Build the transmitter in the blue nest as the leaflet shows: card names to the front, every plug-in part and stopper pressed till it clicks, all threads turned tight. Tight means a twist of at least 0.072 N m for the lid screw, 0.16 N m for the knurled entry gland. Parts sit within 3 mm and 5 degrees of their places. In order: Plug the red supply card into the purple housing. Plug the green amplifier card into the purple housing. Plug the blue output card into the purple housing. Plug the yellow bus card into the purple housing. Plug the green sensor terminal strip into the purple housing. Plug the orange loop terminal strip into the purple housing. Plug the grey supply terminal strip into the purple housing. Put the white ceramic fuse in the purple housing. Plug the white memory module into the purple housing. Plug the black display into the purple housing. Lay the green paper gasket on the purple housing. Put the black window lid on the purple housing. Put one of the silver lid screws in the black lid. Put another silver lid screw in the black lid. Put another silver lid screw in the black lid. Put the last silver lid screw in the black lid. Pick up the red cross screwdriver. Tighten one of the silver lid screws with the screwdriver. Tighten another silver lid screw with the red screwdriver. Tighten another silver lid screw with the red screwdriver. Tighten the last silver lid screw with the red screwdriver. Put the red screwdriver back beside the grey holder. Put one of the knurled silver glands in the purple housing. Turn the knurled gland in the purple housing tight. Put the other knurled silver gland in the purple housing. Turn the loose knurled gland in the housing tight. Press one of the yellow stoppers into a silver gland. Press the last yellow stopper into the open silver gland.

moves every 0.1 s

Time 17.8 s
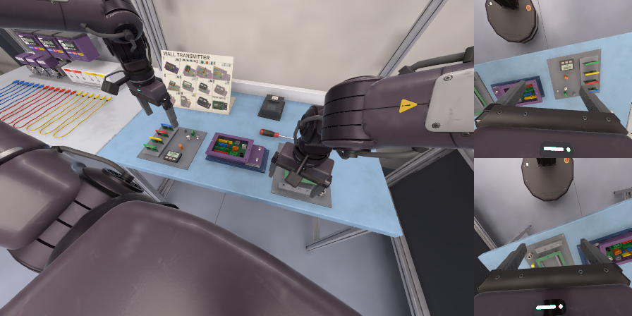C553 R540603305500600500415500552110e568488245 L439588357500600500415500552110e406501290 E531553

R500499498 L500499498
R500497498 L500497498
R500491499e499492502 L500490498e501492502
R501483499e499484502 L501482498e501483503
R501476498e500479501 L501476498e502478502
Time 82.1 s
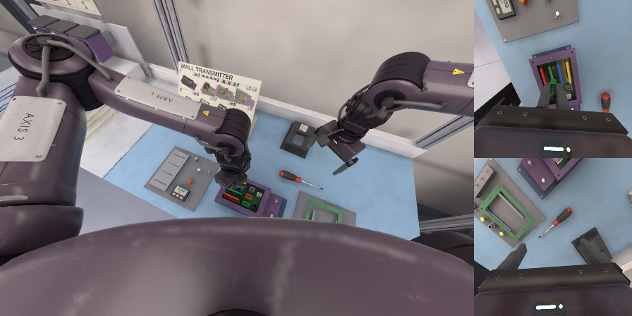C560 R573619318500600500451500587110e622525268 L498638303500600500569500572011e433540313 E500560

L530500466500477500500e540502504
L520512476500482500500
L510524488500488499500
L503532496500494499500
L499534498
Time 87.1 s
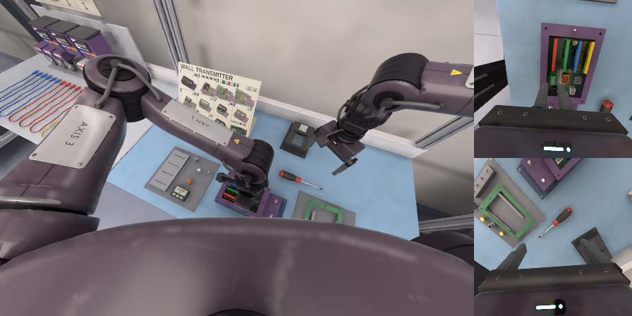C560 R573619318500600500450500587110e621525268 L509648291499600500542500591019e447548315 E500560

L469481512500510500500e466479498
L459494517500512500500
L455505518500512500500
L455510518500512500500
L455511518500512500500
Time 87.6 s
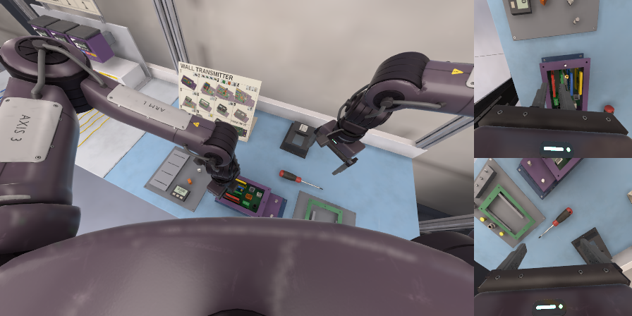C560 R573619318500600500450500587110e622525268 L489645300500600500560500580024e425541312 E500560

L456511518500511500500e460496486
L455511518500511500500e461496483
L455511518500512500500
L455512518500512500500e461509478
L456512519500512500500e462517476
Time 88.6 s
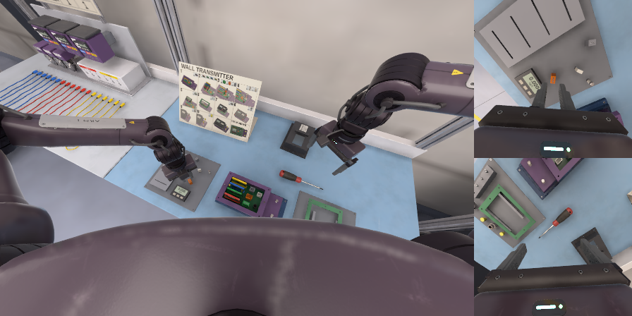C560 R573619318500600500450500587110e622526268 L448661318500600500586500551024e391551292 E500560

L500508500
hold
hold
hold
L499499499
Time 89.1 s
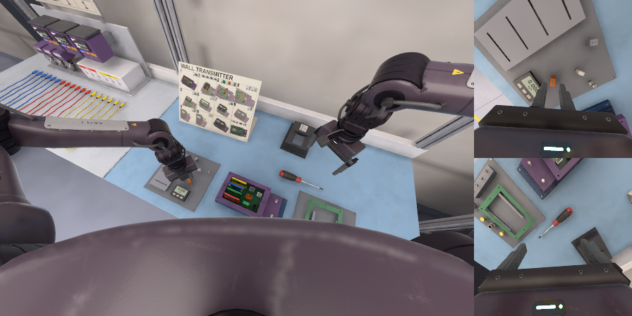C560 R573619318500600500450500587110e622525268 L448663318500600500587500549024e392551293 E500560

hold
hold
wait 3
L501500499
hold
hold
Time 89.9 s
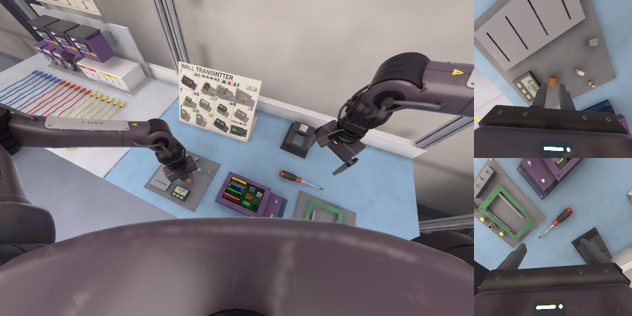C560 R573619318500600500450500587110e622525268 L448663318500600500587500549024e392551293 E500560

hold
L499499499
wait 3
L500508499
L499517498
L499518498500499500500
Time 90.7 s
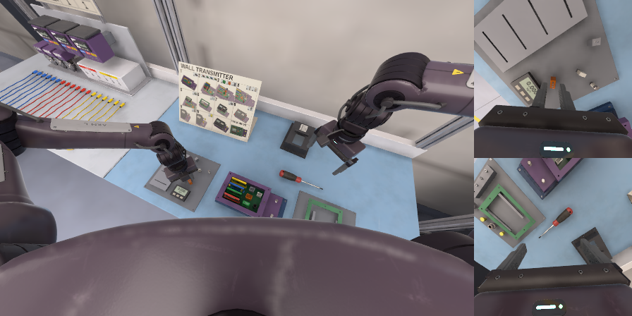C560 R573619318500600500450500587110e622525268 L448667318500600500587500549024e392553294 E500560

L500514499
L500507499
hold
hold
L500500499501500500476
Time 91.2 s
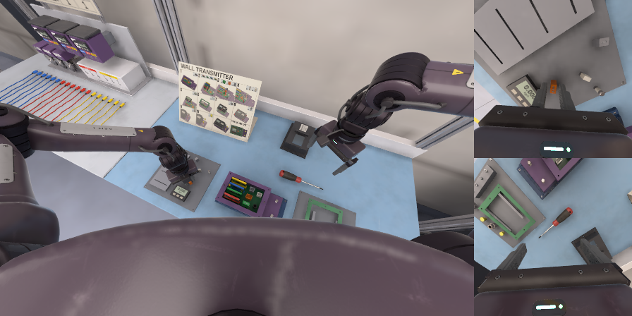C560 R573619318500600500450500587110e622525268 L448671318500600500587500550024e393555294 E500560

hold
hold
hold
hold
hold
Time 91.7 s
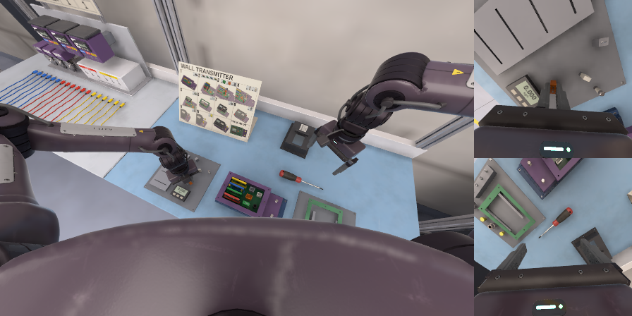C560 R573619318500600500451500587110e622525268 L448671318500600501587500550011e393556294 E500560

hold
hold
L499492499
L500483499
L500472499
L502465498500499500500
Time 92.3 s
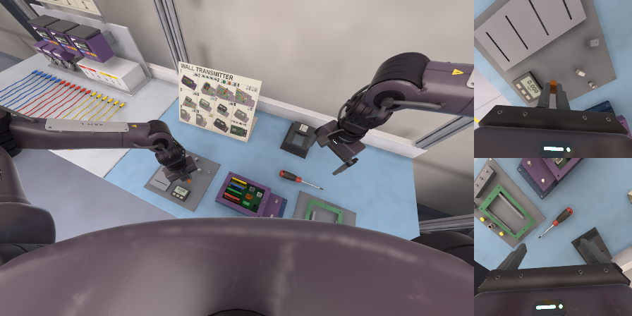C560 R573619318500600500450500587110e622525268 L448664318500600501587499550011e391552292 E500560

L514463495499495500500e503484504
L528466491499490500500e513487512
L539473488500488500500e524492521
L545480485500488501500
L548483484499488500500
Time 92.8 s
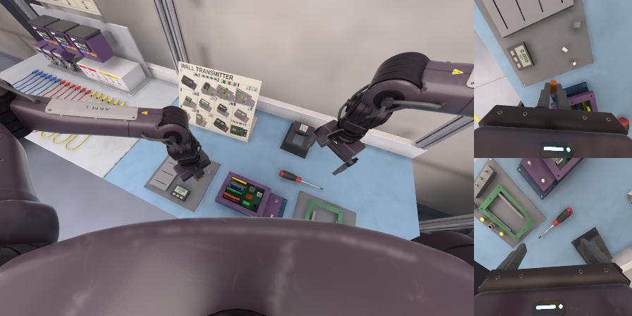C560 R573619318500600500451500587110e622525268 L464647313500600501577500564011e399546299 E500560

L549485484499487500500
L548485484500487500500e543498524
L548485484500488500500e549486522
L549485485500488499500e552484517
L549486485500488499500e552483512
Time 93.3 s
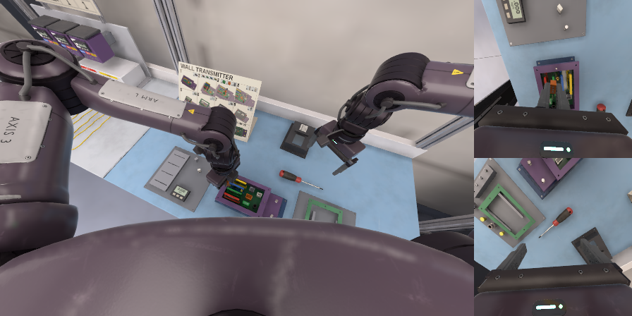C560 R573619318500600500451500587110e622525268 L493638304500600500558500582011e424541311 E500560

L548487484500488500500e551486509
L546492485500488500500e551487505
L536510488500490499500e543500502
L524527492500492499500e530515502
L510536496500495499500e517527502
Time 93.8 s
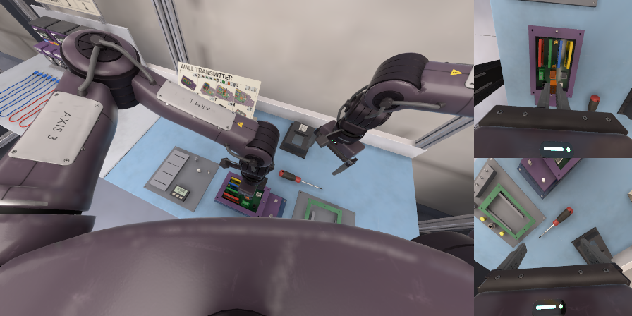C560 R573619318500600500451500587110e621525269 L513644298500600500542500591011e448540314 E500560

L502536498e507529502
L498529499e503524501
L498520499e504513500
L499509498e504505500
L500501499e502501500
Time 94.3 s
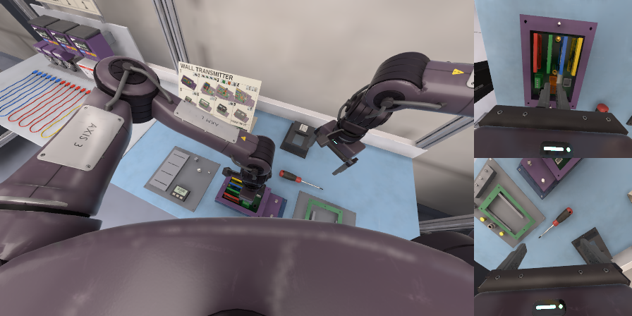C560 R573619318500600500451500587110e622525268 L513655298500600500541500591011e451550314 E500560

Le499502500
hold
L498500499
hold
hold
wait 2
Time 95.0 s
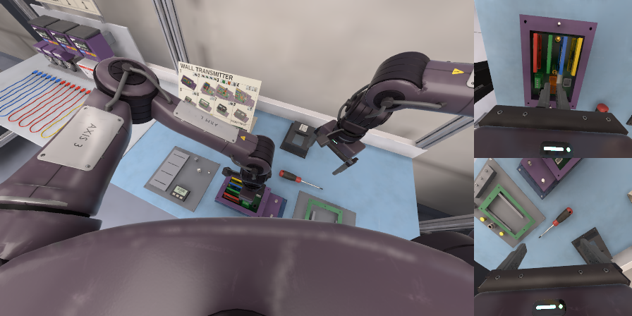C560 R573619318500600500450500587110e621525268 L513655298500600500541500591011e451550314 E500560

L499505499501500501500
L498510499501500502500
L498511499
L499510499
L499510499
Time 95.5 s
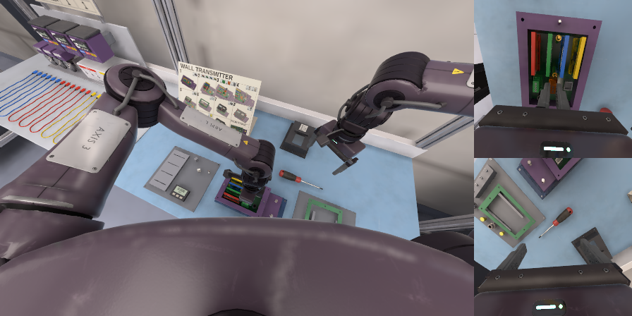C560 R573619318500600500451500587110e621525268 L513660298498600501541500591011e453553314 E500560

L499509499
L499508499
hold
hold
hold
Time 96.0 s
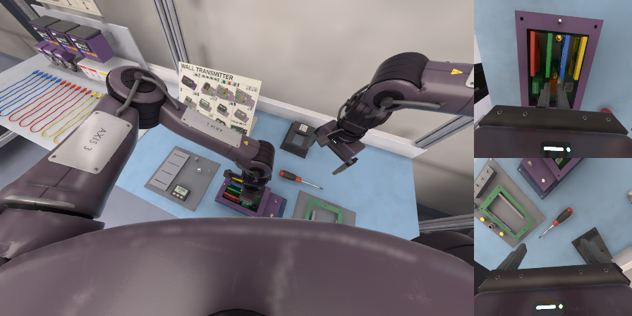C560 R573619318500600500451500587110e622525269 L513661299498600501541500591011e453554315 E500560

hold
L499506499
L499503499
L499500499
L499498499
hold
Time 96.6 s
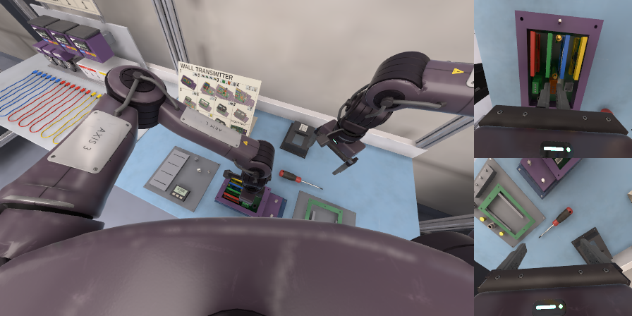C560 R573619318500600500450500587110e621525268 L513660298498600501541500591011e453554314 E500560

hold
hold
hold
hold
L499497499500500500510
L499497499500500500508
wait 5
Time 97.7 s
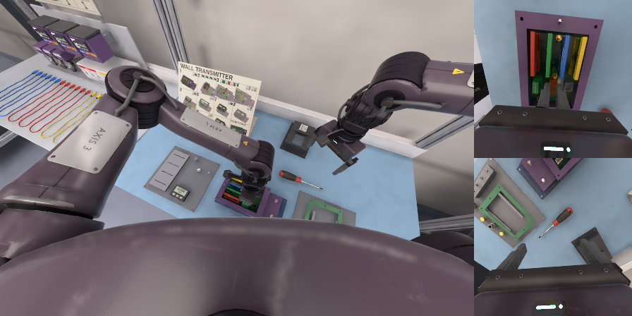C560 R573619318500600500450500587110e621525268 L513661298498600501541500591013e453554314 E500560

hold
hold
hold
hold
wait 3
L498500498
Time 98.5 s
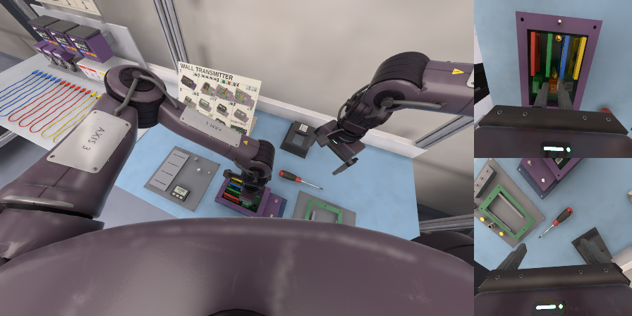C560 R573619318500600500450500587110e621525268 L513660298498600501541500591019e453553314 E500560

hold
hold
hold
L499489499
L499477499
L499467499e496478500
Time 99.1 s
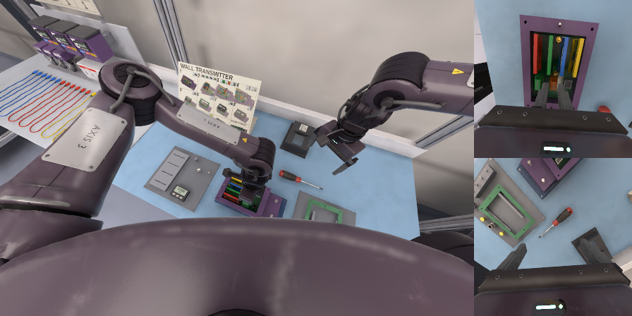C560 R573619318500600500450500587110e621525268 L513655298498600501541500591019e451551314 E500560

L497463500500499500505
L490469506500493500500
L479479514500487500500
L469492522500483500500
L462502528500480499500
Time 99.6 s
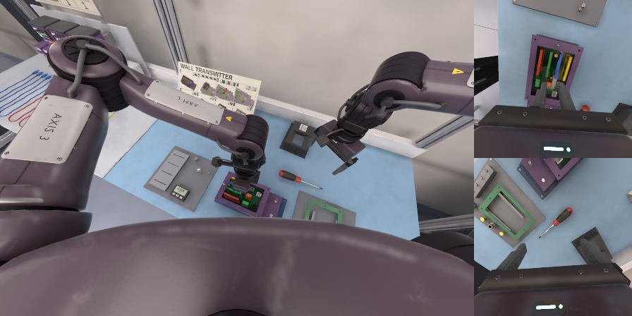C560 R573619318500600500450500587110e621525269 L505642304498600501525500597024e439542314 E500560

L460507529500479499500
L460509529500479500500
L460510529500479500500e469502492
L461510529501480500500
L461509529501480500500
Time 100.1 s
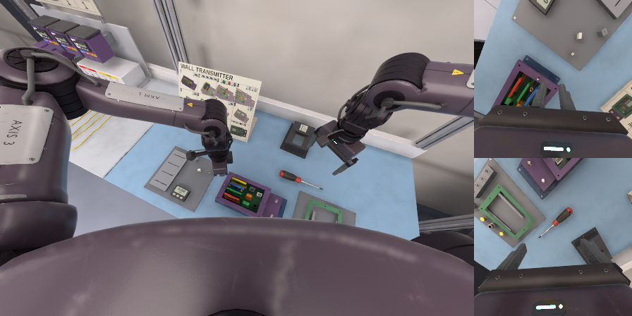C560 R573619318500600500450500587110e622526268 L484647321499600500485500599024e419544310 E500560

L460510529500479500500
L460510530500479499500
L461510529501480499500
L461511528500480500500
L463513527500480500500e490506495
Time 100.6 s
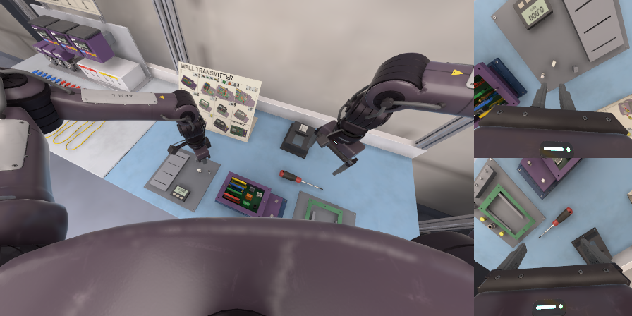C560 R573619318500600500450500587110e622526268 L462653337500600500448500586024e407549304 E500560

L469516523501482500500
L476517518501485500500
L486517510500490500500
L494514503500494500500
L499508500
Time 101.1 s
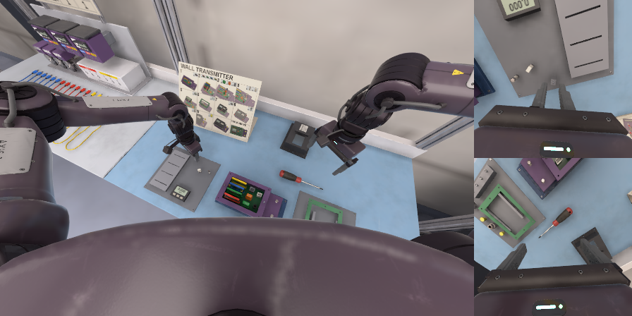C560 R573619318500600500450500587110e622525268 L452663346500600500429500571024e405553303 E500560

L500502499501499500500
hold
L499499499
hold
hold
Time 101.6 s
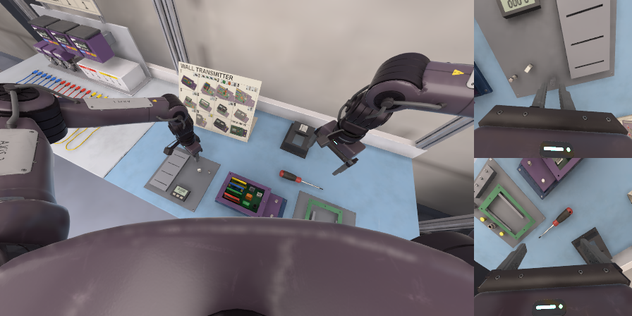C560 R573619318500600500451500587110e622525268 L452663346500600500428500570024e405554303 E500560

hold
hold
hold
hold
L500499499
hold
L500499499
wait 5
L499508498
L499516498
